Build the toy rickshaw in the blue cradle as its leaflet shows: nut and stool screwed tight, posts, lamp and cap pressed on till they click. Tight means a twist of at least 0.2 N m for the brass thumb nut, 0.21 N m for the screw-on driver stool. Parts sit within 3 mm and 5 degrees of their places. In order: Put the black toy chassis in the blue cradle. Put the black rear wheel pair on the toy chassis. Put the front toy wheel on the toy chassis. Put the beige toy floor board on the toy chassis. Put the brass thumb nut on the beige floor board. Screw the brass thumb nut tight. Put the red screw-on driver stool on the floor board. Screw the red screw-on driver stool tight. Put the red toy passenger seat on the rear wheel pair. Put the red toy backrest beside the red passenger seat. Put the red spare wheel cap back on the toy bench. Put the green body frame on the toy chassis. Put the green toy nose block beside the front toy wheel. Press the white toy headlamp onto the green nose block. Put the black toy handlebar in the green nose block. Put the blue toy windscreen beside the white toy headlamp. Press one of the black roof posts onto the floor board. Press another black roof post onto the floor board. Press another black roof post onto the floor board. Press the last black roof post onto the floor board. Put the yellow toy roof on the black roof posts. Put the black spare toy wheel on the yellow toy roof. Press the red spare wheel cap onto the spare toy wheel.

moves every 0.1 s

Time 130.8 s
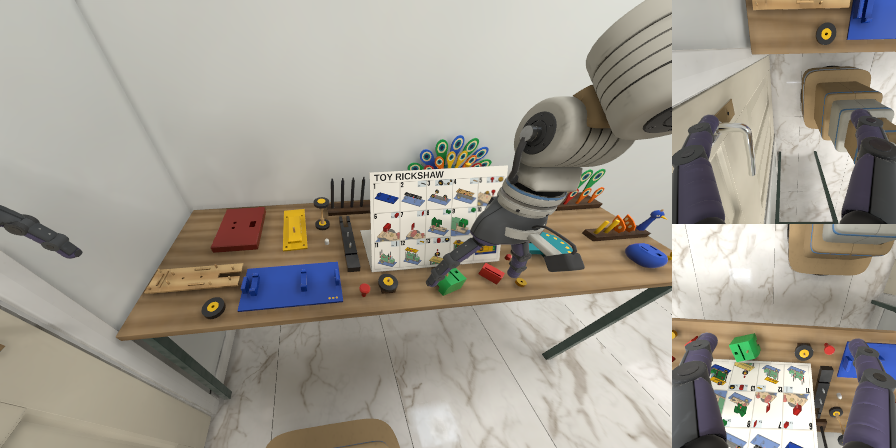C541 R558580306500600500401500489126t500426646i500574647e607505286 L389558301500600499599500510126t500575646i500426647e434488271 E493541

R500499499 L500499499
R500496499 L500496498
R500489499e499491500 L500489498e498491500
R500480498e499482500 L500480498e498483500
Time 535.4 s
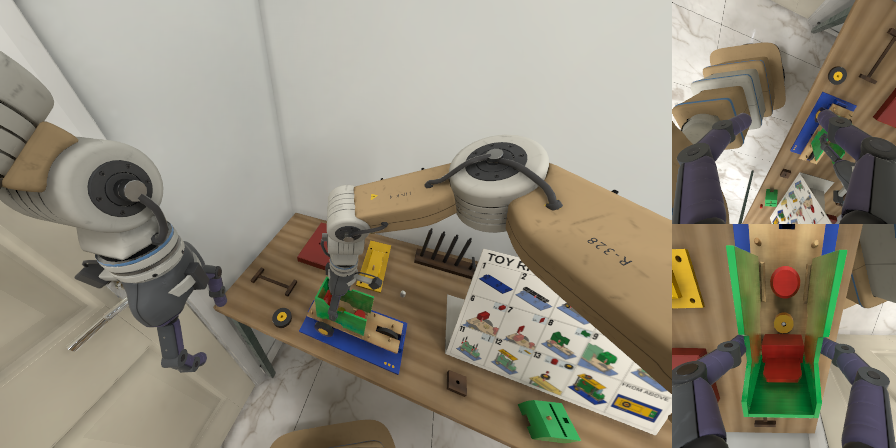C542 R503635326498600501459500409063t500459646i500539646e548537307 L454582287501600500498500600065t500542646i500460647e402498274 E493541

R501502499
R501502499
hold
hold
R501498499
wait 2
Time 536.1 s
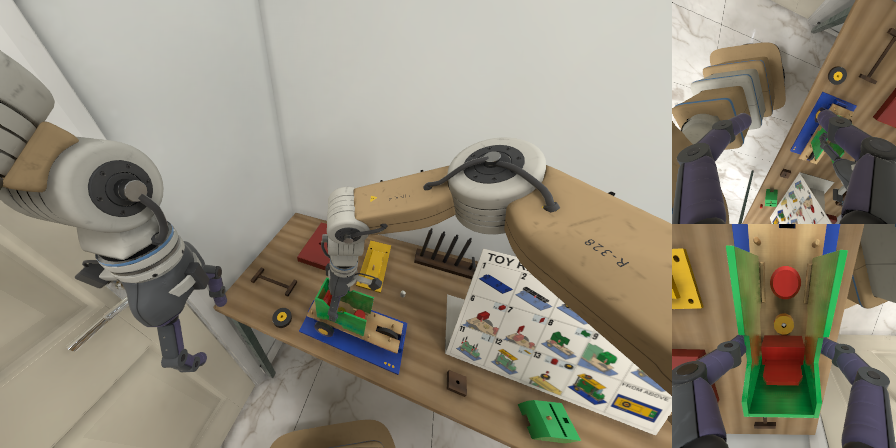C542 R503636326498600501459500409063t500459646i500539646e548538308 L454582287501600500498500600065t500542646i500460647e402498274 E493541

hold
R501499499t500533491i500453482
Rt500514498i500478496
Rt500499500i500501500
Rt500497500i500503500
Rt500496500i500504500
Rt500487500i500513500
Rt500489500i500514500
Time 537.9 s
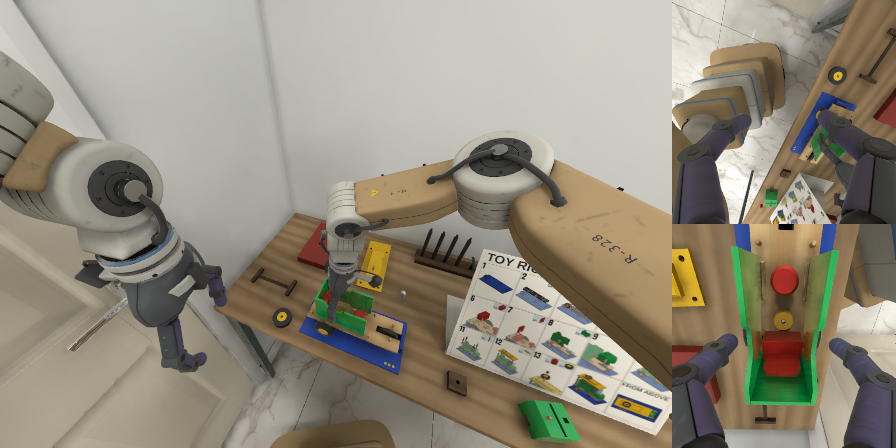C542 R503632326498600501459500409090t500446646i500553647e548536307 L454582287501600500498500600065t500542646i500460647e402498274 E493541

R507470500
R514471500
R526475502500502500500
R537479503500504500500i500499500
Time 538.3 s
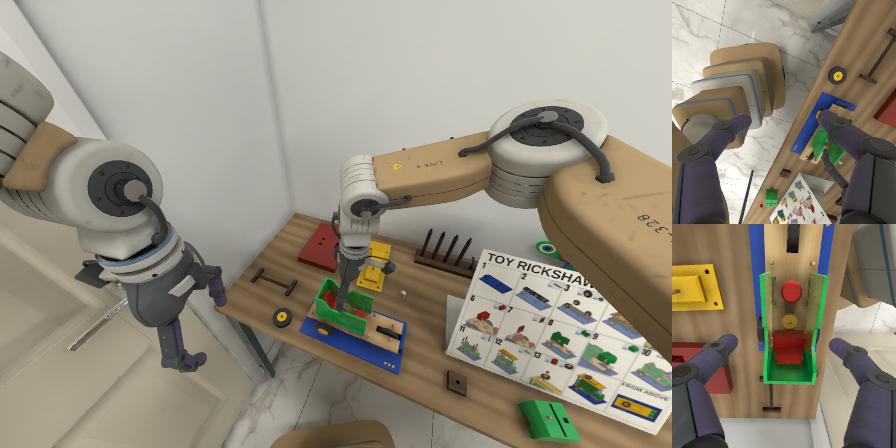C542 R510621327498600502458501409090t500446646i500553647e556528308 L454582287501600500498500600065t500542646i500460647e402498274 E493541

R540484504499513500500t500501500
R533490503499522500500t500502500i500498500
R525495502499532500500t500505500i500493500
R519498501499540499500t500502500i500498500e514504501
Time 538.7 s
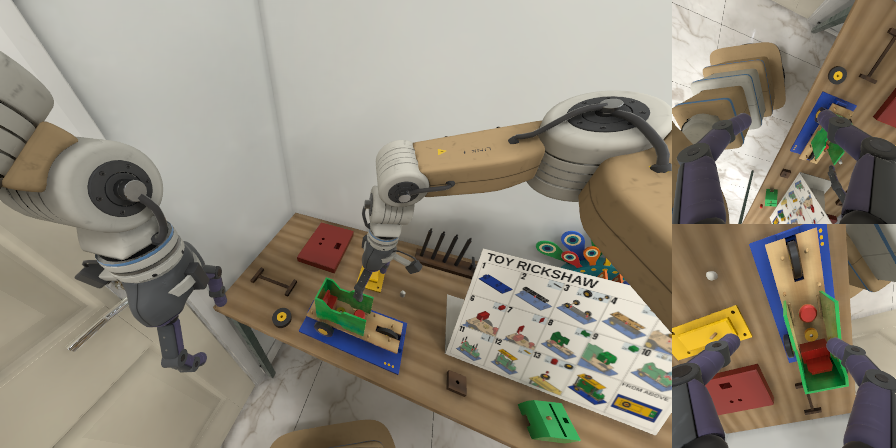C542 R522618328498600501429500430083t500449646i500549646e569526309 L454582287501600500498500600065t500542646i500460647e402498274 E493541

R514499500498543499500t500505500i500491500e509505501
R514499500498544499500t500501500i500501500e508501500
R514499500499544500500e509498499
R514499501500544500500i500503500e510499499
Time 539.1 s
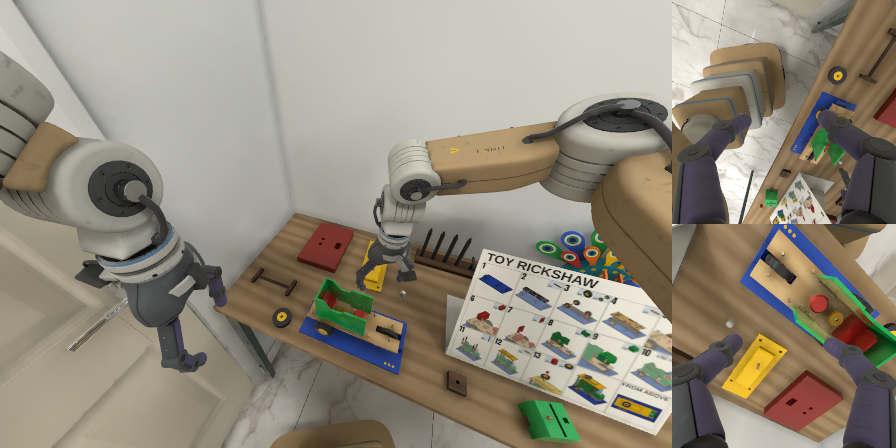C542 R528618329499600500401499485081t500451646i500548647e574527308 L454582287500600500498500600065t500542646i500460647e402498274 E493541

R514499501500544500500i500501500e509499499
R514499501499544500500t500501500i500499500e509500499
R518499501499541500500
R523500501499535499500
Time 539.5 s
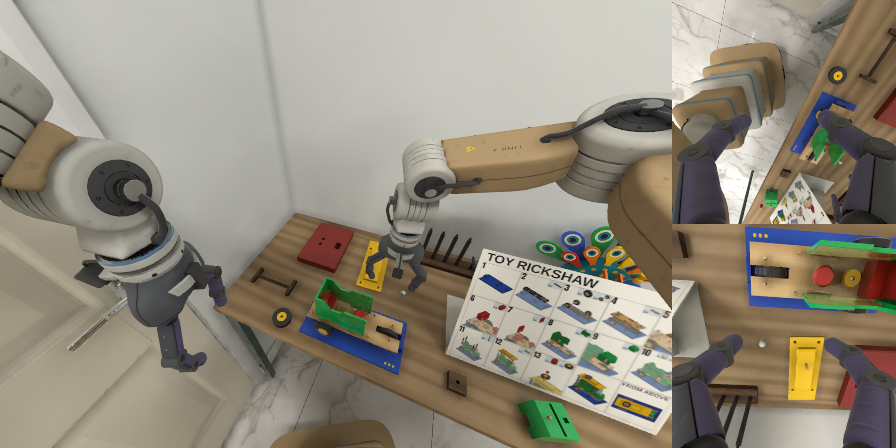C542 R535618330500600500410500543080t500451646i500548647e579526308 L454582287501600500498500600065t500542646i500460647e402498274 E493541

R532501502500525499500
R539502504500515500500
R537502503500507500500
R529502502
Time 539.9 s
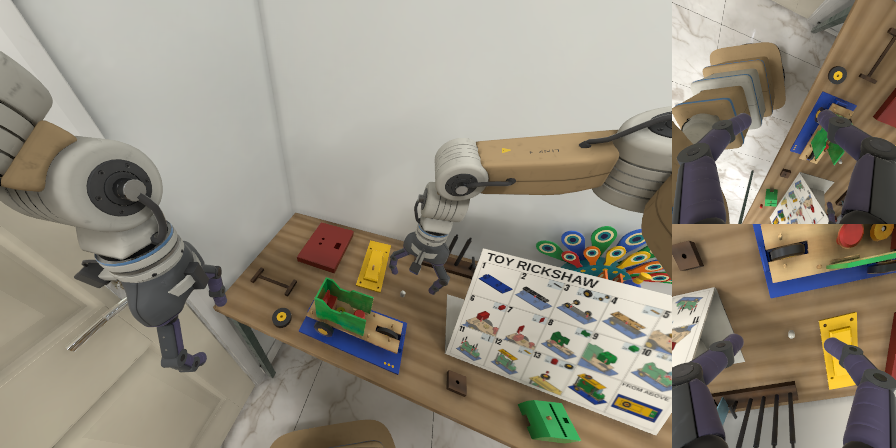C542 R549619331500600500420500560080t500452646i500548647e590528305 L454581287500600500498500600065t500542646i500460647e401498274 E493541

R515500501
hold
hold
hold
